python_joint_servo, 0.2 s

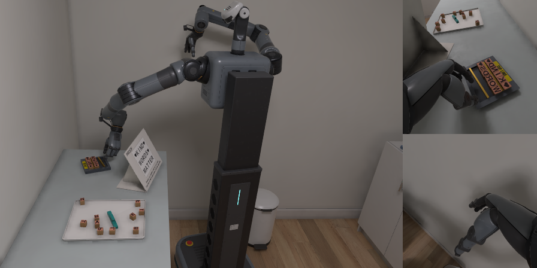R joints 103 38 -63 93 -107 95 -106, 498 86 551, 0 0 -100, 100 0 0, 96, tips 17 -13 122, 29 106 123, 6 107 125, -18 107 121. L joints -8 70 -24 75 -123 79 13, 269 594 47, 20 40 -90, 96 10 26, 20, tips 17 -21 123, 26 -71 124, 6 -44 75, -13 -40 67. Torso joints 845. Base. Camera -1386 691 959, 85 -32 -42, -32 -94 8
right.servo_j([1.805, 0.666, -1.093, 1.617, -1.869, 1.664, -1.847])
right.gripper.move(0.096)
right.move_thumb(0.017, -0.013, 0.122)
right.move_index(0.029, 0.106, 0.123)
right.move_middle(0.006, 0.107, 0.125)
right.move_ring(-0.018, 0.107, 0.121)
left.servo_j([-0.143, 1.229, -0.411, 1.306, -2.142, 1.376, 0.232])
left.gripper.move(0.020)
left.move_thumb(0.017, -0.021, 0.123)
left.move_index(0.026, -0.071, 0.124)
left.move_middle(0.006, -0.044, 0.075)
left.move_ring(-0.013, -0.040, 0.067)
torso.move(0.845)
base.move(0.000, 0.000, 0.000)

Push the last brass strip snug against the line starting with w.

left.servo_j([-0.127, 1.207, -0.424, 1.277, -2.156, 1.368, 0.230])
left.move_middle(0.006, -0.044, 0.074)
